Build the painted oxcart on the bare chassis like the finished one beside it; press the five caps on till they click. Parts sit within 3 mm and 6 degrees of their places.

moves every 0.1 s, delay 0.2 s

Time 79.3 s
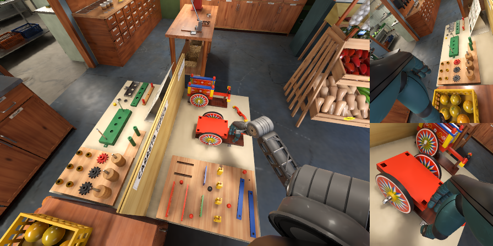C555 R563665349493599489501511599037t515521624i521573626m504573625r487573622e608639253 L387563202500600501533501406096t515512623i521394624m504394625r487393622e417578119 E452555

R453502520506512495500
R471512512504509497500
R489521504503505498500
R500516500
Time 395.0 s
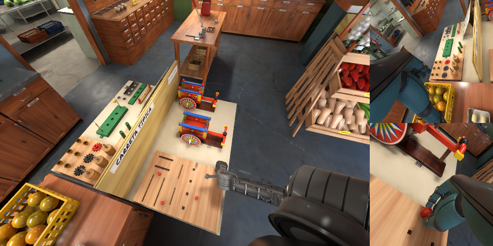C555 R555726317500600500531500595008t515538624i524568625m506553624r490540566e618632257 L387564202500600501533501406096t515512623i521394624m504394625r487393622e418577117 E452555

R497475507r500500497e508493507
R489468520t500505499m500499500e503496515
R482466533t501506499i500495499r500500497e495503521
R477466540r500501497e489507525
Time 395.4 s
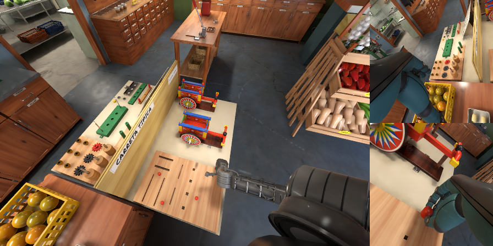C555 R553717320501600500530500595005t515539623i523567625m506550623r490540561e620630260 L387564201500600501533501406096t515512623i521394624m504394625r487393622e418577117 E452555

R477466541i499494499e486508528
R476465542t501507498i499494499m500498500r500501498e484508529
R477466542r500501498e481507530
R477466542i499493498m500498499e479506531
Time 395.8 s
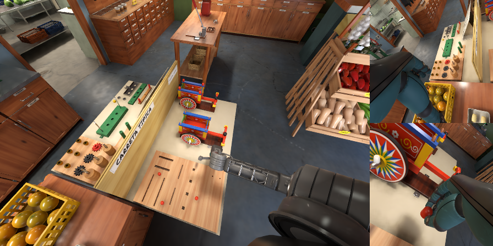C555 R543702338500600500531500595005t515539624i524567625m506550624r490541558e614633272 L387564202500600501533501406096t515512623i521394624m504394625r487393622e418577117 E452555

R477466542500499500500
R477466542t502508497m500498499r499501499
R476468543t502509497
R475472544i499493498
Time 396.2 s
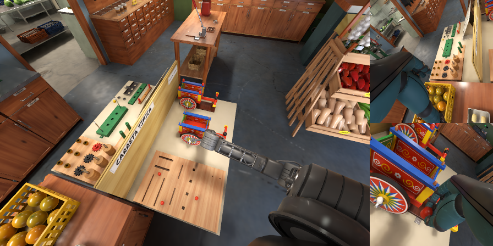C555 R535688354500600500530500595004t515539624i524567625m506549623r490542556e607635282 L387564202500600501533501406096t515512623i521394624m504394625r487393622e418577117 E452555

R474476546i499492498
R473482548501500500500t502509497e463494534
R472488550m499498499
R472493551t502511496i499491498m499497498
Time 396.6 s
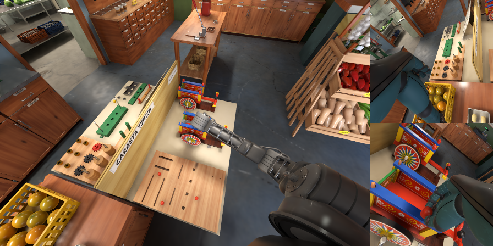C555 R522676377501600500530500595003t515539624i524567625m506549623r489543556e589635300 L387564201500600501533501406096t515512623i521394624m504394625r487393622e418577117 E452555

R471498550t502513495i498490497
R472500548t503514495m500496498
R474502544i498489497
R482510530
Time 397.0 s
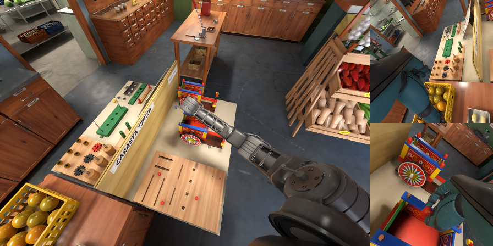C555 R512675396501600500530500595003t514540623i524567625m505548623r489543556e574631309 L387564202500600501533501406096t515512623i521394624m504394625r487393622e418577117 E452555

R491517515
R498514504
R499505501t502511496i499490498m500498499
Rt502506498i499493498m500501500
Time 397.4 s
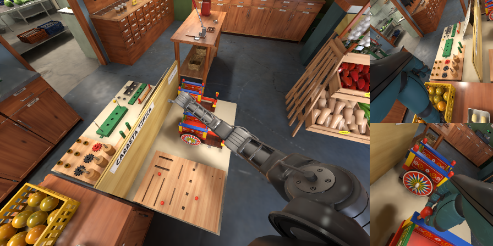C555 R505679407501600500530500595002t515540624i524567625m506547623r489543556e559626315 L387564201500600501533501406096t515512623i521394624m504394625r487393622e418577117 E452555

Rt502504499i499494499
Rm500501500
hold
R499502500r501500501
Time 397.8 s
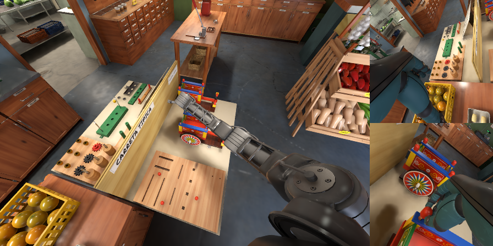C555 R505679407501600500530500595004t515539624i524567625m506549623r489543556e559626315 L387564202500600501533501406096t515512623i521394624m504394625r487393622e418577117 E452555

R499504500499500499500
R499505500499499498500
R500505500
R500506500
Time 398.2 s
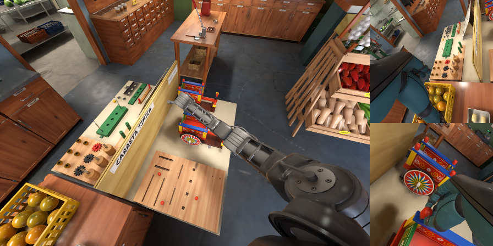C555 R505681407502600499530500595005t515538624i524566626m506549623r490543557e557625315 L387564202500600501533501406096t515512623i521394624m504394625r487393622e418577117 E452555

R500506500
R500505500
R500505500
R500506500
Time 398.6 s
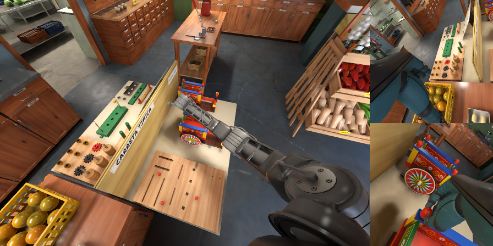C555 R505683407502600499530500596005t515538624i524566626m506549623r490543557e557626315 L387564202500600501533501406096t515512623i521394624m504394625r487393622e418577117 E452555

R500506500
hold
Rt501508498i499493498m500499500
Rt502509497m500498499r500500499
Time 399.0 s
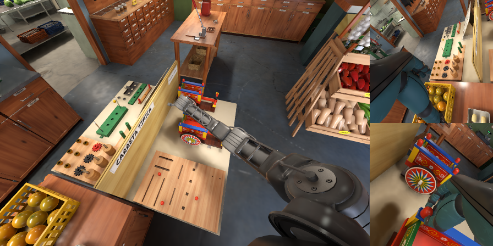C555 R505685407502600500530500596004t515538624i524566626m506549623r490543557e556626315 L387564202500600501533501406096t515512623i521394624m504394625r487393622e418577117 E452555

Rt502511496i499492497m500497499
Rt502509497i499494498m500498499
Rt500503500i500498500m499500500r500500501
Rt500498500i500501500m500502500r500500501
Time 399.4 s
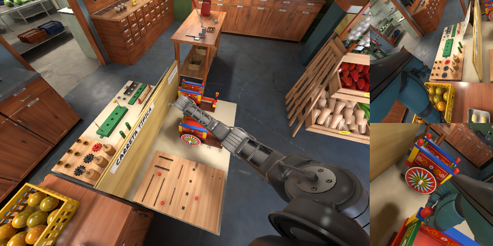C555 R505685407502600500530500596003t515539624i524566625m506548623r490543556e556626315 L387564202500600501533501406096t515512623i521394624m504394625r487393622e418577117 E452555

Rt500496500i500503500m500504500
Rt500494500i500505500m501506501
Rt500481500i499516500m500523502r500498504
Ri500512500m500522502r500498506
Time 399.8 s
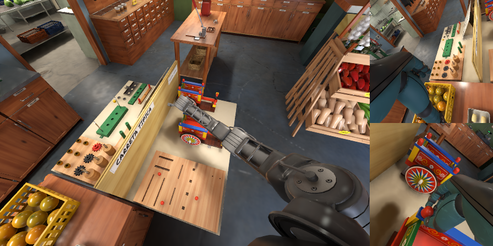C555 R505685407502600499530500596008t515536624i524569625m506550623r490543557e556626315 L387564202500600501533501406096t515512623i521394624m504394625r487393622e418577117 E452555

Ri500505500m500518501r500498506
Ri500495500m500509501r500499505
Rm500504500
Rm500501500r500500502
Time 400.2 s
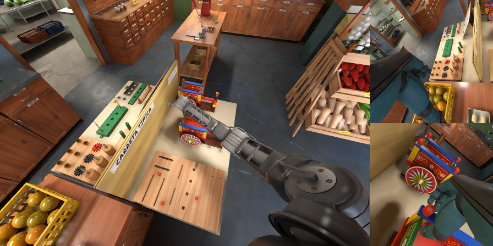C555 R505685407502600499530500596043t515519624i524579626m506574625r490540563e556626315 L387564202500600501533501406096t515512623i521394624m504394625r487393622e418577117 E452555

hold
R500497500r500500501
R500485500
R498475498
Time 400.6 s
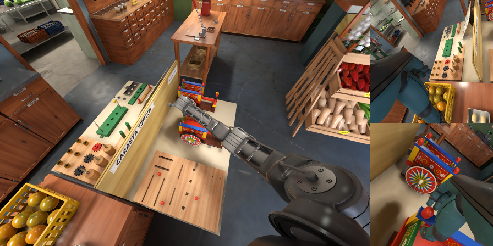C555 R505685407502600499530500596043t515518624i524575626m506575625r490540565e556626315 L387564202500600501533501406096t515512623i521394624m504394625r487393622e418577117 E452555

R486480485500496500500
R471494469500491500500e504509492
R462507459500488500500
R461511458500487500500
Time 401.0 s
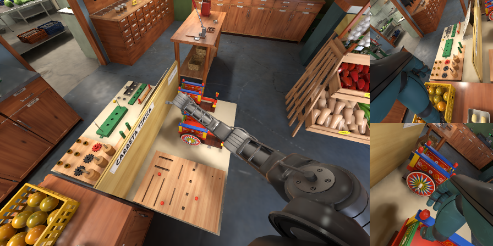C555 R501677403502600500526500597042t515518624i524575626m506575625r490540566e558626314 L387564202500600501533501406096t515512623i521394624m504394625r487393622e418577117 E452555

R461513455500486500500
R462512452500485501500
R464509450499483501500
R468506448499483500500e504510487
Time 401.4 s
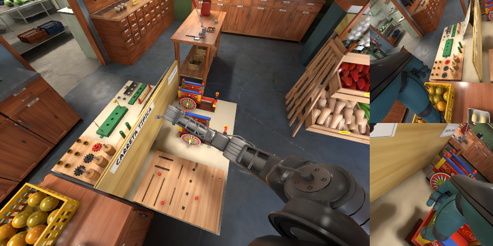C555 R482683381502600501503499600042t515518624i524575626m506575625r490540566e557633306 L387564202500600501533501406096t515512623i521394624m504394625r487393622e418577117 E452555

R471504447500483501500e506509488
R474504446500482501500e507509487
R477508444499482501500e506509486
R480513444499483500500e506509486
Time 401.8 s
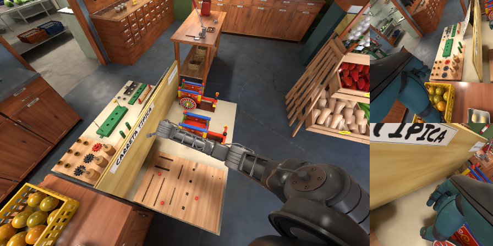C555 R468685358501600501476499597042t515518624i524575626m506575625r490540566e559638300 L387564201500600501533501406096t515512623i521394624m504394625r487393622e418577117 E452555

R485521446500483500500
R489528448500484501500
R495536452499485501500
R498540455499485501500
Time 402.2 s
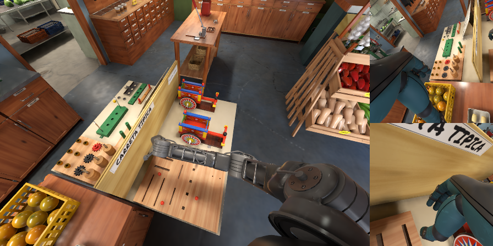C555 R462692337501600501455500589042t515518624i524575626m506575625r490540566e562641296 L387564202500600501533501406096t515512623i521394624m504394625r487393622e418577117 E452555

R500542459499487500500
R500541463500489500500
R500535475500492501500
R501527488500495501500
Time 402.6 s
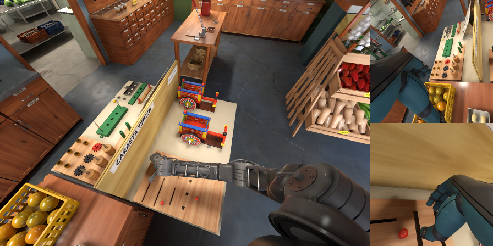C555 R461711316501600500436500577042t515518624i524575626m506575625r490540566e566645287 L387564201500600501533501406096t515512623i521394624m504394625r487393622e418577117 E452555

R500514497
Re499499503
R500501501
hold
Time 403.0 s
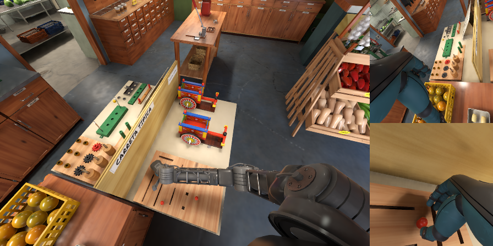C555 R461719312500600500432500574042t515518624i524575626m506575625r490540566e565645285 L387564201500600501533501406096t515512623i521394624m504394625r487393622e418577117 E452555

R501501499t500505500i500494500m500495500
R502503499499500499500
R504507500i500494500m500495500
R502511500t500504500i500494500m500495500
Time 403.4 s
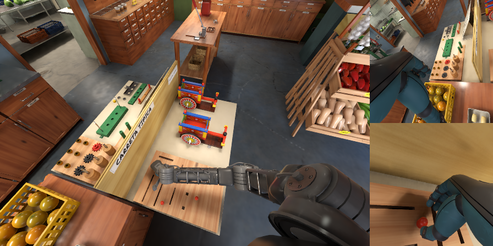C555 R461719312500600500432500574038t515520624i524572626m506573625r490540566e565645286 L387564202500600501533501406096t515512623i521394624m504394625r487393622e418577117 E452555

R501513499i500494500m500495500
R500511500t500503500i500494500m500495500
R500508501t500504500i500494500m500495500
R500505500t500504500i500494500m500495500
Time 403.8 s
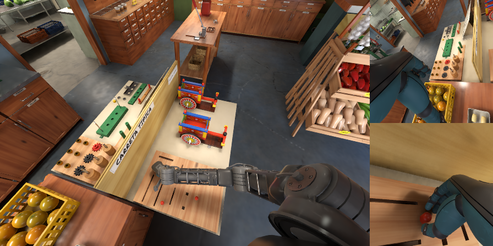C555 R462724312501600499432501574026t515524624i524565626m506567625r490540566e565645285 L387564202500600501533501406096t515512623i521394624m504394625r487393622e418577117 E452555

Rt500504500i500494500m500495500
R500501500t500504500i500494500m500495500
Rt500504500i500493500m500495500
Rt500499500i500499499m500495500
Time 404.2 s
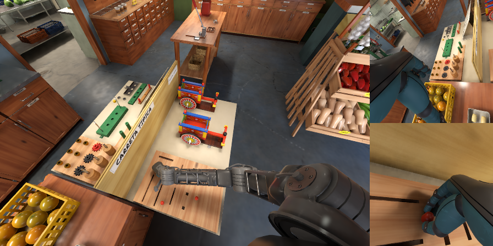C555 R462726312501600500432501574016t515528624i524558626m506561625r490540566e564646284 L387564202500600501533501406096t515512623i521394624m504394625r487393622e418577117 E452555

Rt500502500i499497499m500499500
Rt501510498i498495498m500498498r500500499
Rt502517496i498492498m500496497r500500497
R501498500t502515495
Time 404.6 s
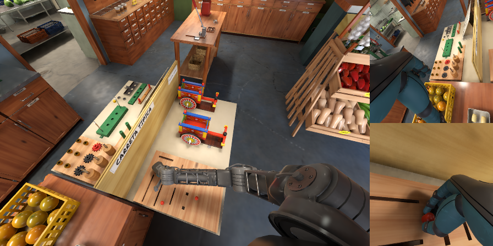C555 R462726313501600500432501574014t515528625i524556626m506557626r490540566e563646284 L387564202500600501533501406096t515512623i521394624m504394625r487393622e418577117 E452555

R502487502500502500500t502514496i498491497m500493498r500500497
R506476506500503500500m499493497r500500497
R516470518500506500500t501514496
R528469529500508500500r500500497
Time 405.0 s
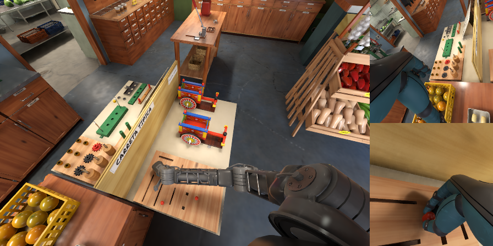C555 R463720313500600499434501575011t515530624i524555626m507557625r490540562e566645285 L387564201500600501533501406096t515512623i521394624m504394625r487393622e418577117 E452555

R534469534500510500500t502515496i498490497r500500497e530491515
R535469535500512500500t503517495i498489496m500493497e529490515
R535469536500513500500t503518495r500501498e526490513
R535469535500514499500e524490511
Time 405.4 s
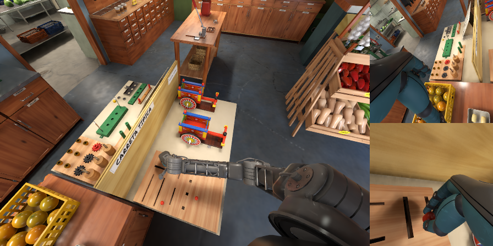C555 R476707327500600500446500584010t514531624i524555626m506557625r490540558e579642291 L387564202500600501533501406096t515512623i521394624m504394625r487393622e418577117 E452555

R535469536500514499500r500501499
R535469536500515500500t503518494r500501499
R535469536500515500500
R535470535500515499500
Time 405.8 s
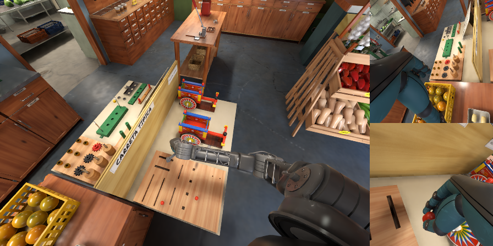C555 R492693343500600500466500594010t514531624i525555626m506557625r490541557e589637295 L387564202500600501533501406096t515512623i521394624m504394625r487393622e418577117 E452555

R535472537501516499500m500492497r499501499
R536475537501516499500e513488510
R538479538500515500500e513487510
R540482541500515500500e512488509
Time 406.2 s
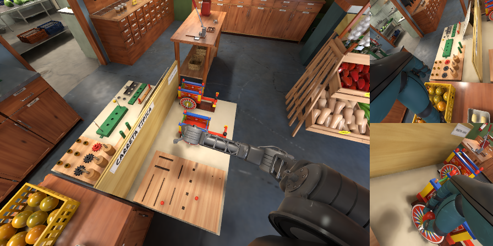C555 R507681358500600500488500599010t514531624i525555626m506557625r490543556e595633299 L387564201500600501533501406096t515512623i521394624m504394625r487393622e418577117 E452555

R540489541500514499500e510490507
R540495541500514499500e507491507
R541498541500513500500e506491506
R541500541500512500500e505492507
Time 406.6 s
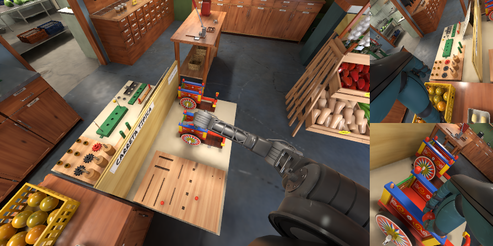C555 R525675376500600500510500599010t514531624i525555626m506557625r489543556e600628302 L387564202500600501533501406096t515512623i521394624m504394625r487393622e418577117 E452555

R540501540501511499500e503492508
R535502537501510499500
R524509525500507500500
R512515512500504500500t504517495i497489496m499492496
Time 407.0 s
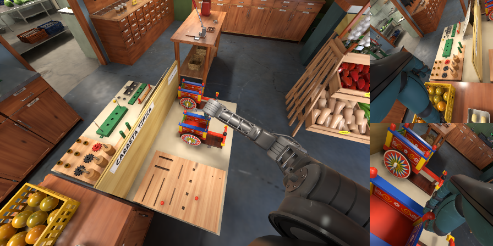C555 R540675392501600500525500597010t514531624i525555626m506557625r489543556e601625305 L387564202500600501533501406096t515512623i521394624m504394625r487393622e418577117 E452555

R504513503
hold
hold
hold
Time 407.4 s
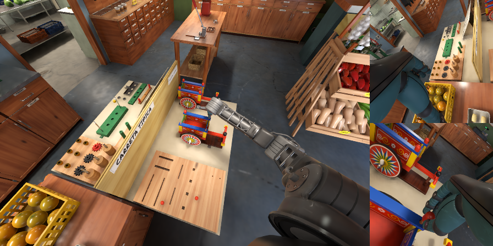C555 R545680397501600499530500595010t515531624i525555626m506556625r489543556e600625306 L387564202500600501533501406096t515512623i521394624m504394625r487393622e418577117 E452555

hold
R499501499501500501500
R498502499502500501500
R499504499t503518494i496488495m500494497
R499505500
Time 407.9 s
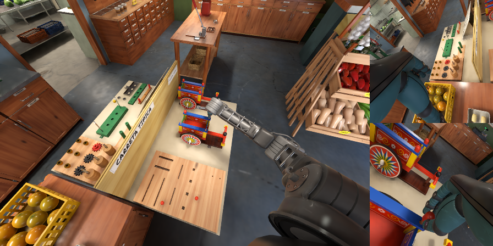C555 R545680397500600501530499595010t515531624i525555626m505556625r489543556e600626305 L387564202500600501533501406096t515512623i521394624m504394625r487393622e418577117 E452555

R500506500
R500506500
R500506500
R500506500
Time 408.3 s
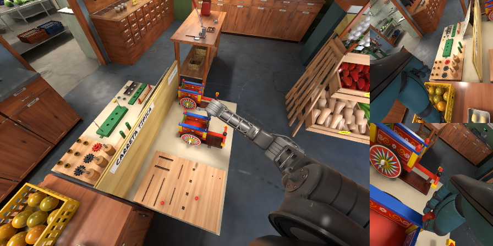C555 R544682397500600501530499595010t515531624i524555626m505556625r489543556e599626305 L387564202500600501533501406096t515512623i521394624m504394625r487393622e418577117 E452555

R500506500
R500504500
hold
hold
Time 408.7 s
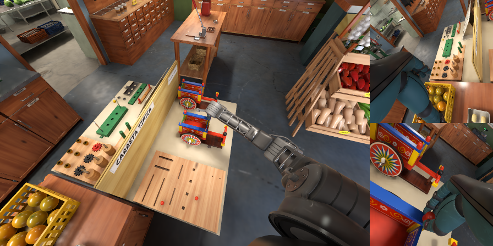C555 R544684397500600502530499595010t515531624i524555626m505556625r489543556e599627304 L387564202500600501533501406096t515512623i521394624m504394625r487393622e418577117 E452555

R500500500
hold
hold
hold
Rt502514496i498490496m500495498
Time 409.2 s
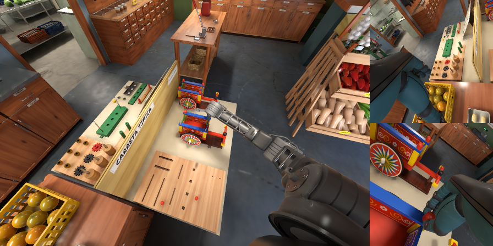C555 R544684397500600502530499595010t515531624i524555626m505556625r489543556e599627304 L387564202500600501533501406096t515512623i521394624m504394625r487393622e418577117 E452555

R500501499t501505499i499496499m500498499
R500502499t500499500i500501500m500501500
R500502499t500497500i500503500m500503500
R500502499t500496500i500505500m500505500
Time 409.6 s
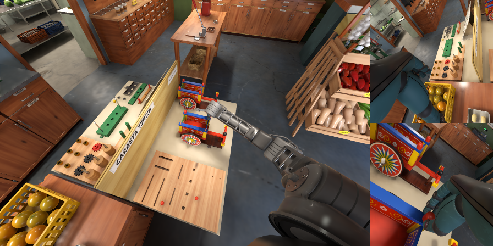C555 R544684397500600502530499595011t515530624i524555626m505556625r489543556e599627304 L387564202500600501533501406096t515512623i521394624m504394625r487393622e418577117 E452555

Rt501486499i500521499m500518500r500499504
Rt501487500i499519499m500517500r500499505
Rt500493500i499514499r500500506
Ri500504499m501504500r501499505
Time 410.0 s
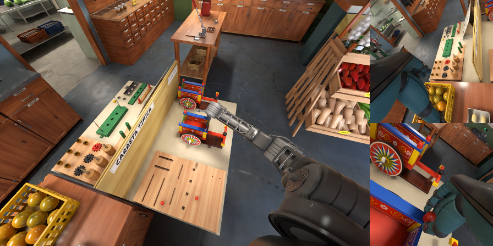C555 R544685397500600501530499595024t515524624i524563626m505563625r489542556e599627304 L387564202500600501533501406096t515512623i521394624m504394625r487393622e418577117 E452555

Rt500502500r501499505
Ri500499500
Rr500499502
R500498500
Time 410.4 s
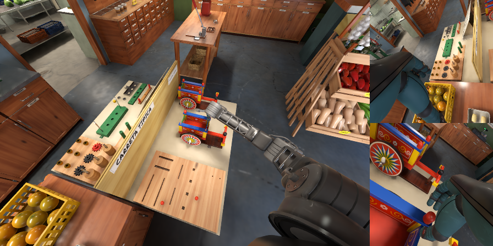C555 R544685397500600501530499595044t515517624i524576625m506576625r490541564e599627304 L387564202500600501533501406096t515512623i521394624m504394625r487393622e418577117 E452555

R500487500
R501475497
R502478480500499500500
R504491459500497500500
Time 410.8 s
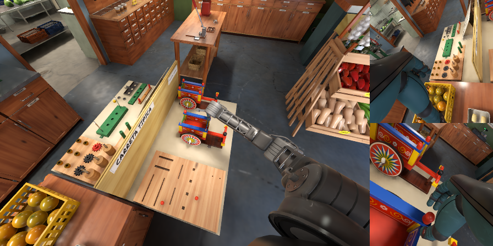C555 R544683396500600501530499595042t515518624i524575625m506576625r490540566e599627305 L387564201500600501533501406096t515512623i521394624m504394625r487393622e418577117 E452555

R505504445500497500500
R505510441499497500500
R503513439499496500500e527498467
R502512438500495500500e526496467
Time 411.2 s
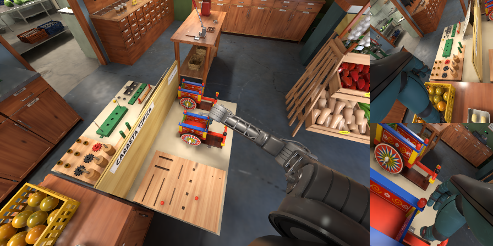C555 R546678378500600502527498596042t515518624i523575625m506576625r490540566e612626293 L387564202500600501533501406096t515512623i521394624m504394625r487393622e418577117 E452555

R499510439500495500500e521497467
R497508438499495500500e517497469
R494505439499495500500e514496472
R491504439499495500500e511497474
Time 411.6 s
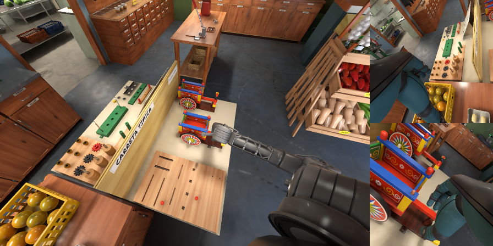C555 R546683355500600502520498598042t515518624i523575625m506576625r490540566e620625282 L387564202500600501533501406096t515512623i521394624m504394625r487393622e418577117 E452555

R488503439499495500500e507499476
R486504439499495500500e504501477
R484508441500495500500e499505478
R482514443500495500500e494509479
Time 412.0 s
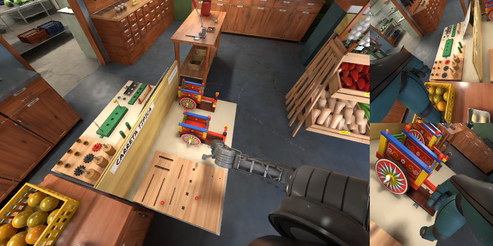C555 R543684328499600501513499599042t515518624i523575625m506576625r490540566e625624270 L387564202500600501533501406096t515512623i521394624m504394625r487393622e418577117 E452555

R479522447499495500500e489513480
R477529451499495500500e484516480
R475535455499495500500e479518480
R475539459499496500500e476519481
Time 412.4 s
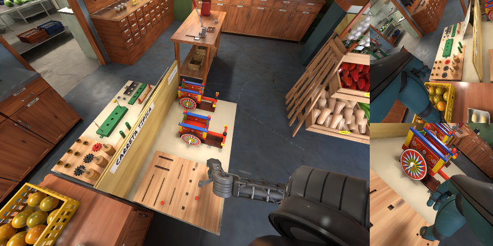C555 R535690303500600501506499600042t515518624i523575625m506576625r490540566e623627261 L387564201500600501533501406096t515512623i521394624m504394625r487393622e418576117 E452555

R474540463500496500500e475518483
R476539466500497500500e475516485
R484534476500497500500e480511491
R492528488e488507496
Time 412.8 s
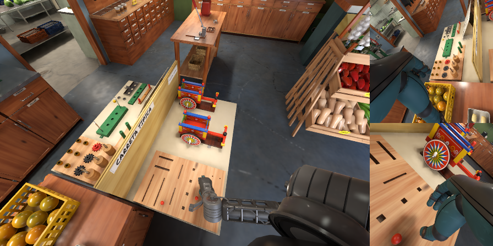C555 R524707285500600501499499600042t515518624i523575625m506576625r490540566e613635252 L387564202500600501533501406096t515512623i521394624m504394625r487393622e418576117 E452555

R498516496
hold
R500500501
hold
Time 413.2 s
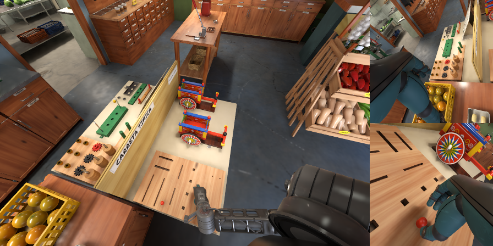C555 R520719278500600501496499600042t515518624i523575625m506576625r490540566e607639249 L387564202500600501533501406096t515512623i521394624m504394625r487393622e418577117 E452555

hold
hold
R501504499499500500500t500505500i500495500m500496500
R502509498
R502512499i500495500m500496500
